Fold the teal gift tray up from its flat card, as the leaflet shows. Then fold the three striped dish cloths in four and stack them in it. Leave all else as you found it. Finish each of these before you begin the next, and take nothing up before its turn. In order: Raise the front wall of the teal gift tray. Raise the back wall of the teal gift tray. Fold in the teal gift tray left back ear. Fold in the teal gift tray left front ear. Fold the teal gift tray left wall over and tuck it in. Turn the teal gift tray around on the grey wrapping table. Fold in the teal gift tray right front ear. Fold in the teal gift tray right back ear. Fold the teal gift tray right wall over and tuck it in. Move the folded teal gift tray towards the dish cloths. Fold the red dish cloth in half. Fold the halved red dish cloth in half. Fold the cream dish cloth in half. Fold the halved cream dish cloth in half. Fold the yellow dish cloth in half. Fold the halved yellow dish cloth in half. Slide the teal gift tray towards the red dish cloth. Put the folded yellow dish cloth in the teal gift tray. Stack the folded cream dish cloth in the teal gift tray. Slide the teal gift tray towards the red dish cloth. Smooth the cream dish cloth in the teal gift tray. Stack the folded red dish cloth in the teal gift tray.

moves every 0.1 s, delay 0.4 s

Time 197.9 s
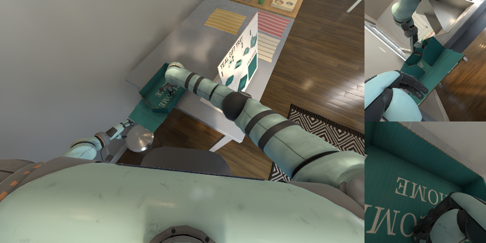C567 R484648356510597478458524588000t510529603i518536603m504538603e543583297 L431648299520593531451537421058t512496605i517425605m503425605e382583209 E506563

L501509500513500491500
L501509500513500491500
L501510500514500491500
L501511500514500491500
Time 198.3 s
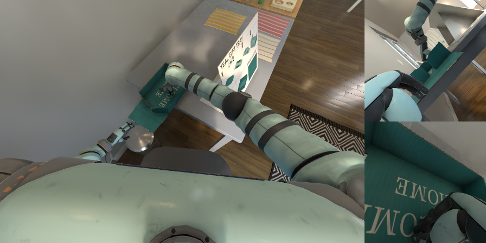C567 R484648356510597478458524588000t510529603i518535603m504538603e543583297 L431653299532579552458561433058t512496605i517425605m503425605e376580221 E506563

L502511501513500492500
L503510503511500493500
L503510504511500493500
L503510504511500493500
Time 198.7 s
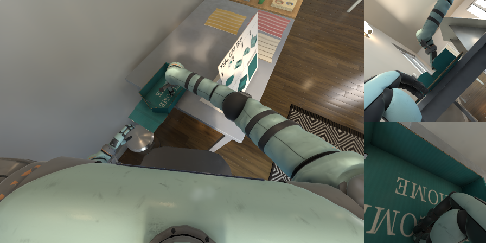C567 R484648356510597478458524588000t510529603i518535603m504538603e543583297 L431658299542561567468579448058t512496605i517425605m503425605e381590224 E506563

L504510504510500494500
L504510505510499494500
L505508507508499495500
L508503512504500498500
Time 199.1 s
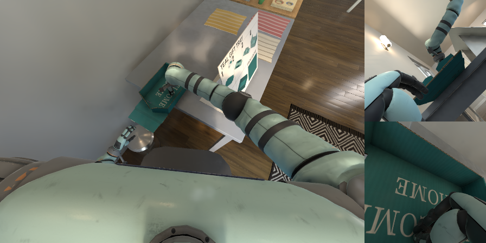C567 R484648356510597478458524588000t510529603i518535603m504538603e543583297 L433662301548543576477590463058t512496605i517425605m503425605e390601229 E506563

L511500516
L512499517
L509498514
L505498507
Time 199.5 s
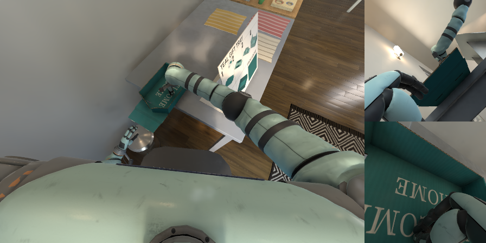C567 R484648356510597478458524588000t510529603i518535603m504538603e543583297 L434665304551531581484595474058t512496605i517425605m503425605e398609234 E506563

hold
hold
hold
hold
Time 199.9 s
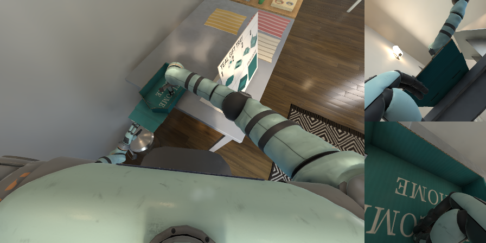C567 R484648356510597478458524588000t510529603i518535603m504538603e543583297 L439665310551531581484595474058t512496605i517425605m503425605e401611238 E506563

L500496500
Rt501502500 L501493500
L501492500
L501493500501500499500
L500493499
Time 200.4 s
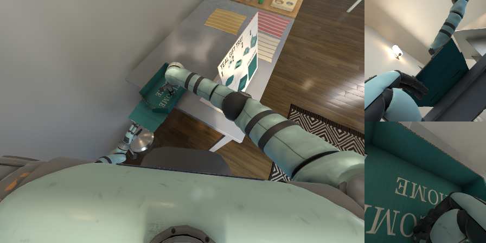C567 R484648356510597478458524588000t510529603i518535603m504538603e543583297 L439665310550531581484595474058t512496605i517425605m503425605e401611238 E506563

L501493500
L501493500m500499500
L501493500
L501493500
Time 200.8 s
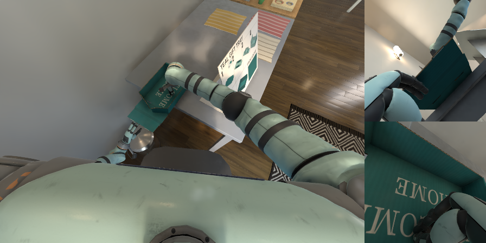C567 R484648356510597478458524588000t510529603i518535603m504538603e543583297 L439663311551530581485595474058t512496605i517425605m503425605e399610237 E506563

L501493500501500500500
L500494500e496497502
L500493500
L501493500
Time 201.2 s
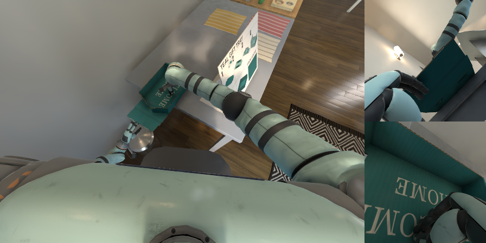C567 R484648356510597478458524588000t510529603i518535603m504538603e543583297 L439660311551530581485595474058t512496605i517425605m503425605e397608236 E506563

L501493499
L501493499501500499500
L500493500
L501493500m500498499
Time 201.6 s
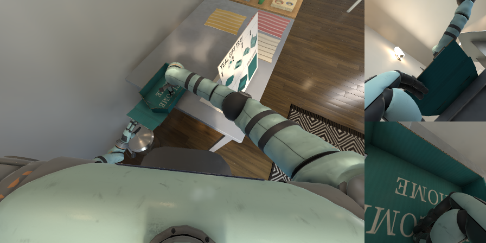C567 R484648356510597478458524588000t510529603i518535603m504538603e543583297 L439657311550529581485596475058t512496605i517425605m503425605e395607235 E506563

L501493500
L501493500
L501493500
L500493500501500500500
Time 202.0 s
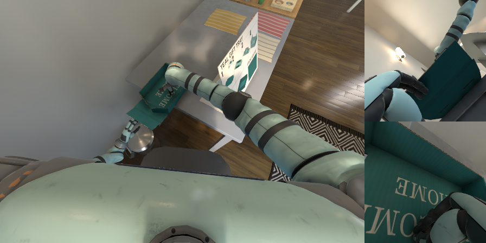C567 R484648356510597478458524588000t510529603i518535603m504538603e543583297 L439655311551528581486596476058t512496605i517425605m504426605e394606234 E506563

L500493500
Lm500497501
hold
Lm500496501
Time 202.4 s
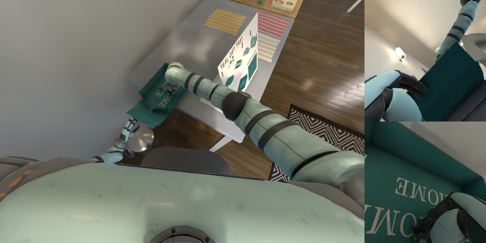C567 R484648356510597478458524588000t510529603i518535603m504538603e543583297 L439653311551528581486596476058t512496605i517425605m503426605e393605234 E506563

hold
L502499500
L503500502
L503501504
L503502504m500498499
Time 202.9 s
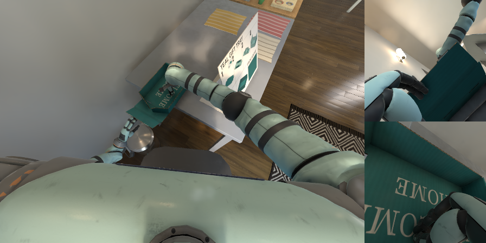C567 R484648356510597478458524588000t510529603i518535603m504538603e543583297 L439652311551528582486596477059t512496605i517425605m504425606e392604233 E506563

L504502504
L504501505m500499499
L504501504
L504502504
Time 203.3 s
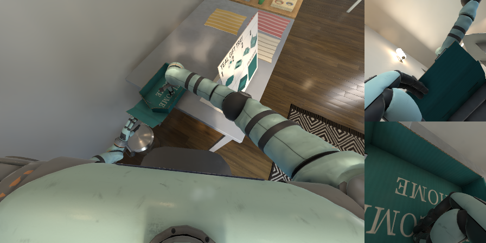C567 R484648356510597478458524588000t510529603i518535603m504538603e543583297 L439653312551527582486596477059t512496605i517425605m504424606e393605234 E506563

L504502504
L503501504m500499501
L503501504
L504502504
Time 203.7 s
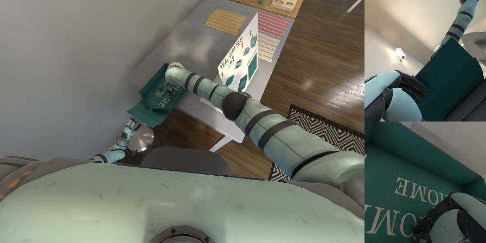C567 R484648356510597478458524588000t510529603i518535603m504538603e543583297 L441654314551527582486596477059t512496605i517425605m504424605e395607236 E506563

L504502504
L504501505
L504501505
L504501504
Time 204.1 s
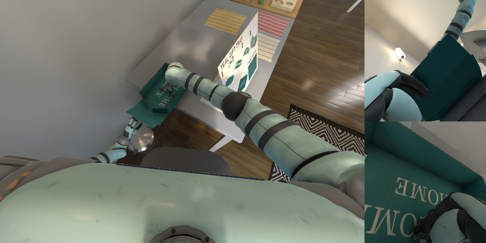C567 R484648356510597478458524588000t510529603i518535603m504538603e543583297 L442655316551527582486596477058t512496605i517425605m504425605e396608238 E506563

L503502504
L503502505m499497500
L504501505
L504501504
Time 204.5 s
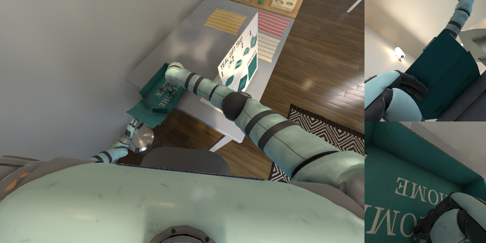C567 R484648356510597478458524588000t510529603i518535603m504538603e543583297 L443657318551527582486596477058t512496605i517425605m503426606e398609240 E506563

L503501504m500496499
L503501505
L504501505
L504501505
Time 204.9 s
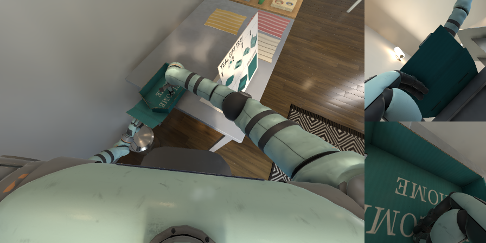C567 R484648356510597478458524588000t510529603i518535603m504538603e543583297 L444658319551527582486596477058t512496605i517425605m503426606e399610241 E506563

L504501505m501497500
L504502505
L503502504
L503501504m500498500
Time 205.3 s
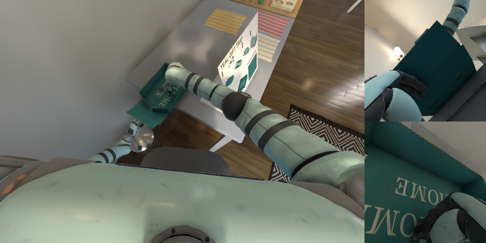C567 R484648356510597478458524588000t510529603i518535603m504538603e543583297 L445659321551527582486596477059t512496605i517425605m503424605e402611243 E506563

Rt502503500 L504500504m500499500
L503498503
L501496501m500500501
Rt502503499 L501494500
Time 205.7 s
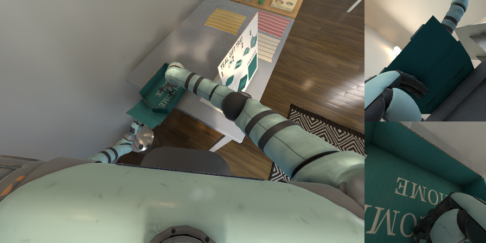C567 R484648356510597478458524588000t510529603i518535603m504538603e543583297 L446661323551527582486596477060t512496605i517425605m504423605e403612245 E506563

L501494500m500500501
L501494501m500499500
L501493501
L501499500500500500500m500496499
